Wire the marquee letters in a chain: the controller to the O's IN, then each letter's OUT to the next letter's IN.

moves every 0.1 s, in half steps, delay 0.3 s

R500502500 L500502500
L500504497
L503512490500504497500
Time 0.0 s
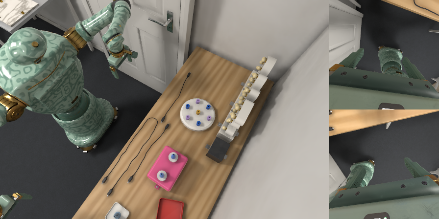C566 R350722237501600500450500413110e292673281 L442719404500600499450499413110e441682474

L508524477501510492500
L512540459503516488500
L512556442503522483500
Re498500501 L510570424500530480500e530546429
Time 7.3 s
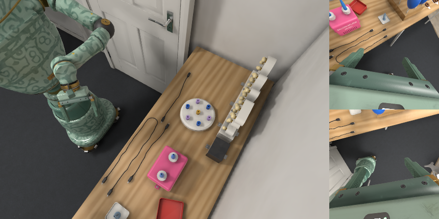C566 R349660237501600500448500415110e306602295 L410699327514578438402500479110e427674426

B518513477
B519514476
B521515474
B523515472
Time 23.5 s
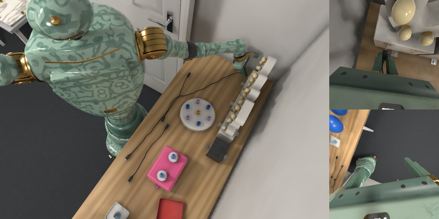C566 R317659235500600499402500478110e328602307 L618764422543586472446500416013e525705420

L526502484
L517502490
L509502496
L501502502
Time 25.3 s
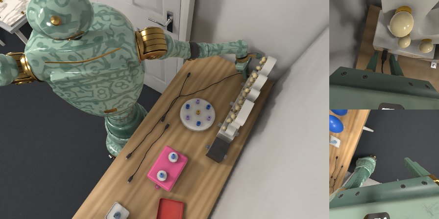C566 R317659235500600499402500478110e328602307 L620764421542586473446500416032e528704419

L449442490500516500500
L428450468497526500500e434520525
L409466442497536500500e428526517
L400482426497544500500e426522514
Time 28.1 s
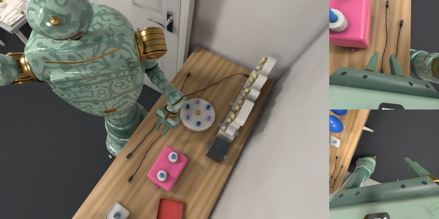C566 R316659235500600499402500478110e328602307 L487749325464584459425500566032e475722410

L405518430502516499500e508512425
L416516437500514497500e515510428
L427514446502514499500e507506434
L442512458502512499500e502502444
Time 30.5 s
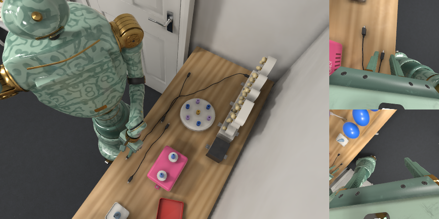C566 R338659212500600499412500453110e330602284 L447756302468587462424500565032e458727392

hold
hold
hold
hold
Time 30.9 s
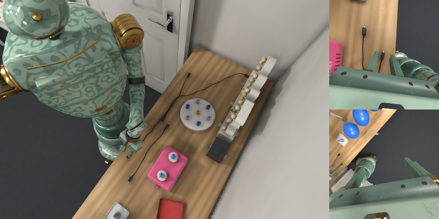C566 R338660212500600499412500453110e330602284 L447756302468587462424500565032e458727392

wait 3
L501520502
L500540503
L500554503
L500556503
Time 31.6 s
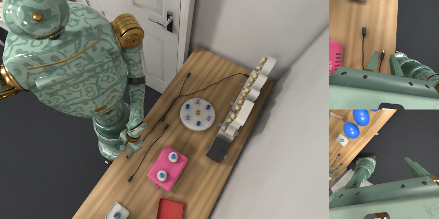C566 R338660212500600499412500453110e330602284 L447756302467587462424500565032e458727392

L501552502
L501548502
L500538503
L500526503
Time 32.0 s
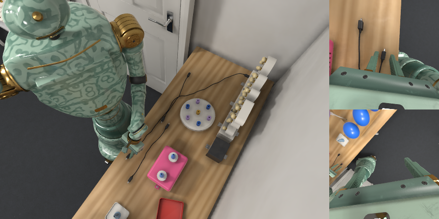C566 R338660212500600499412500453110e330602284 L447768302467587462424500565032e460728394

L501514502
hold
hold
hold
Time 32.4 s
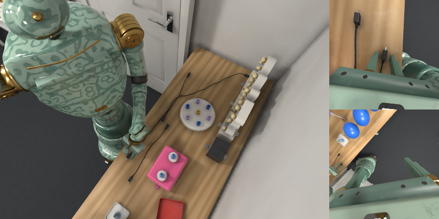C566 R338659212500600499412500453110e330602284 L447774302467586462424500565032e461728395

hold
L501506502
L501504502502502499468
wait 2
L498504501
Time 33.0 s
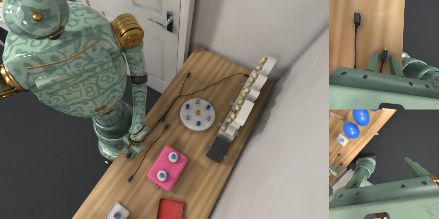C566 R338660212500600499412500453110e330602284 L447774302468586461424500565032e461728396

L500500500
L508482501
L521456502500498500500e502500499
L536438509e506500501
L546428516500496503500
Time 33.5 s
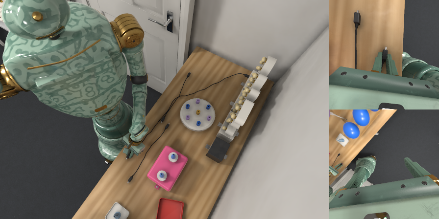C566 R338660212500600499412500453110e330602284 L447774302468587462424500565013e461728395

L560424528500492503500
L570422543500488500500
L576428558502484499500e533496536
L581440565502480499500e534494544
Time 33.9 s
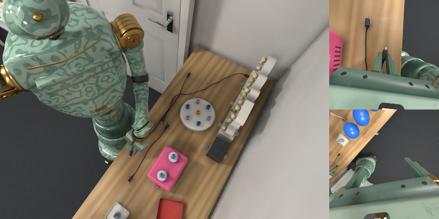C566 R338660212500600499412500453110e330602284 L454761304468586461423500564013e463728396

L590452564501472502500e538492549
L600464557501462502500e532490548
L610480540502446499500e514494534
L618498521502434499500e495500513
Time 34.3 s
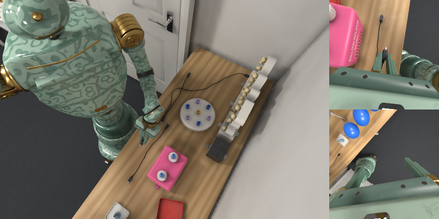C566 R338659212500600499412500453110e330602284 L470745316473586457416501554013e470727404

L613516503500428500500e481504491
L607526492500426500500e474506474
L607532487502424499500e475508461
L605532489502424499500e482506454
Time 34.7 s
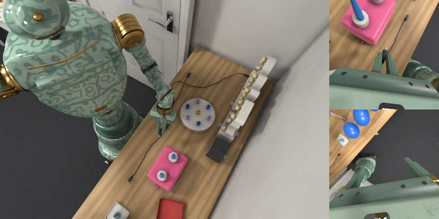C566 R338659212500600499412500453110e330602284 L493740325490586451402500520013e473726411

L603532490500426497500e490504448
L603534490500428497500
L601538487499430498500
L597540484499436498500
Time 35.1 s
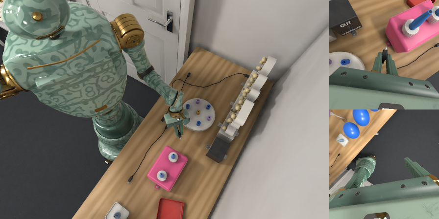C566 R338659212500600499412500453110e330602284 L516745323517587453406499465013e469727403

L583542482500452497500
L566542482502468499500
L547540483500484500500
L531532485499494498500
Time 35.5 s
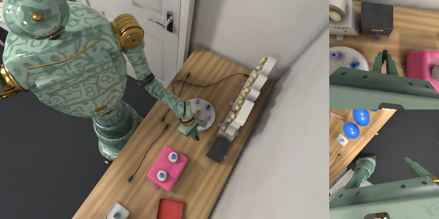C566 R338660212500600499412500453110e330602284 L538753320538586467435499424013e471727390

L516520491
hold
hold
hold
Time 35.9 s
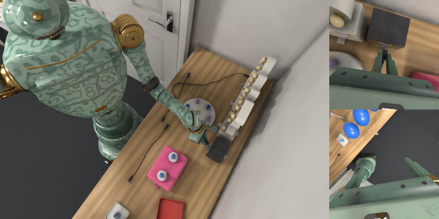C566 R338659212500600499412500453110e330602284 L549761317543586474448500415013e477725384

hold
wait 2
L501512502
L501522504
L501520504501502502500
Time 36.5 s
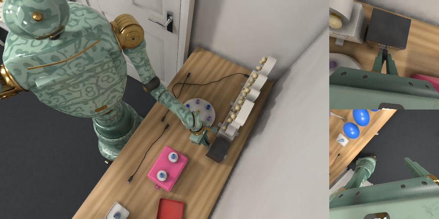C566 R338660212500600499412500453110e330602284 L550762316543586473448500415013e478724384

L500514503
L504506499500500500500
L509504496
L514502492
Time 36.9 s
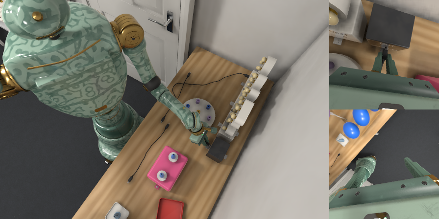C566 R338660212500600499412500453110e330602284 L550765317542587473447500415013e478724385

L522502486
L529502482
L533504481
L522504486
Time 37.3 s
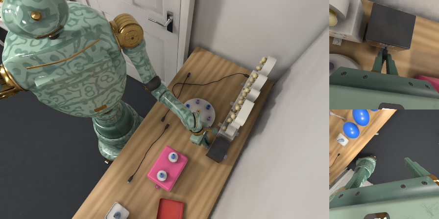C566 R337659212500600499412500453110e330602284 L551765317542587474447500415013e479724384

hold
L514502492
L508502497
L505502497
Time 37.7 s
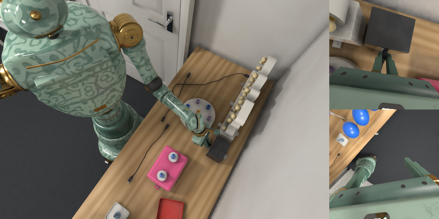C566 R337659212501600499412500453110e330602284 L552765316541588475447500415013e481723382

hold
hold
hold
hold
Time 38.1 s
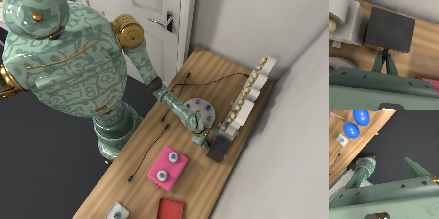C566 R338659212500600499412500453110e330602284 L552765316542587474447500415013e481723383

L511502492
L517502490
L522502486
L526502484
hold
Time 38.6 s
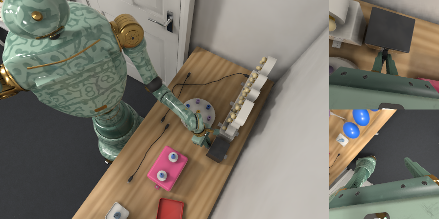C566 R337659212500600499412500453110e330602284 L552765316542587474447500415013e481723383

hold
L516502491
L506502495
L505502497
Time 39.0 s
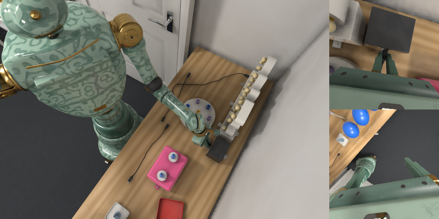C566 R337659213501600499412500453110e330602284 L552765316541588475447501415013e482723382

hold
hold
L506502495498500497519
hold
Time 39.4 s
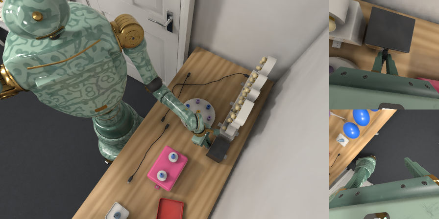C566 R338659212500600499412500453110e330602284 L552765316542587474447500415013e480723383

hold
hold
L492488506500500500500
L484466512
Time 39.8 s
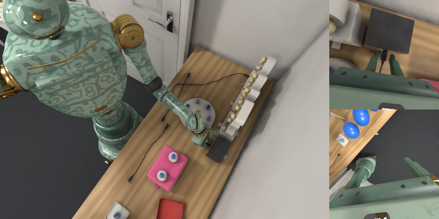C566 R338660212500600499412500453110e330602284 L553765315543587474447500415032e481723383

L469448515501502502500e476506505
L451436518501506502500e466508504
L431430517501510502500
L411430517501514502500
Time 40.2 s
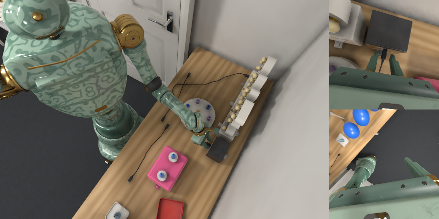C566 R338659212500600499412500453110e330602284 L551761316543586473447500415032e479724384

L397434515501520502500
L391440512501522502500e437506508
L387444510500524500500e464506528
L384446507500524500500e476504532
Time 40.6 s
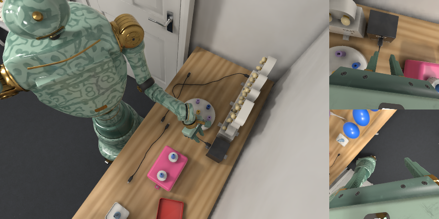C566 R338659212500600499412500453110e330602284 L537746319540587471441500419032e468726384

L382452501501528502500e486502525
L377460490501534502500e492500516
L375472474501540502500e491500504
L373482461501546502500e493500493
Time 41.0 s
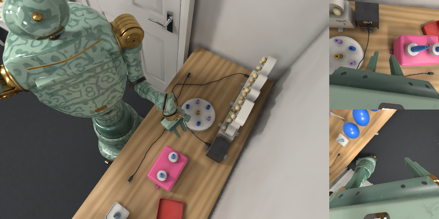C566 R338659212500600499412500453110e330602284 L513733321535587464428500431032e459727389

L376492451498548501500e496500484
L376498444498550501500e497498475
L380506439500552503500e513496466
L383514434500554503500e525494460
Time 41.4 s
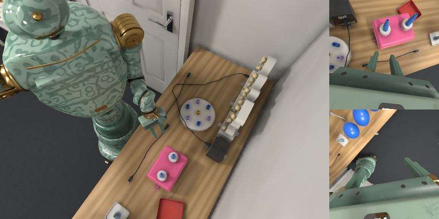C566 R338659212500600499412500453110e330602284 L486726316523587456411501454032e457727391

L400536426498554501500
L426560418498552501500
L457576415498546501500
L483584418498536501500
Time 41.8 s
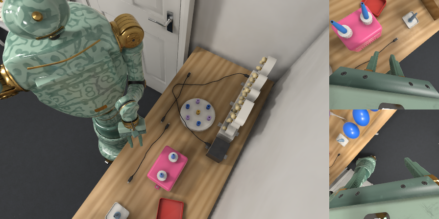C566 R338660212500600499412500453110e330602284 L461727302505587451401500490032e460726385

L499580427498530501500
L503572439498524501500
L501558450498520501500
L502546462498516501500
